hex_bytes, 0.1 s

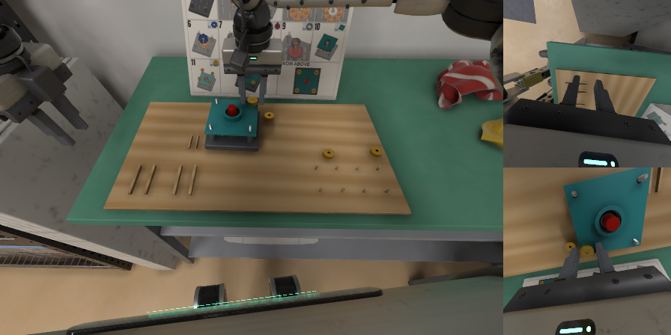R 2 311 405, 0 100 0, -100 0 2, 31. L -313 264 255, 0 100 0, 14 0 99, 28. Base. Head -6 56. Camera 391, 0 83 56, 100 0 0

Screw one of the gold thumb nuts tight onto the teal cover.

8008008008017FE552B6E800800800800800800C10800800800800800
